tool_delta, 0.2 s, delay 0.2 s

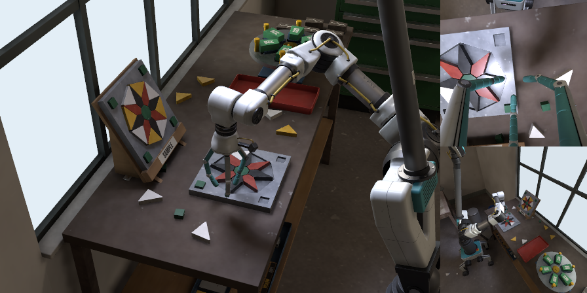R 9 1108 1242, 0 100 0, -82 0 -57, 50, tips 0 -32 199, 27 16 199, -27 16 200. Base. Camera 1974, -1 61 79, 100 1 0

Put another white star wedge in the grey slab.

R520539499500500447501t500500501i500500500m500500500 B500500500
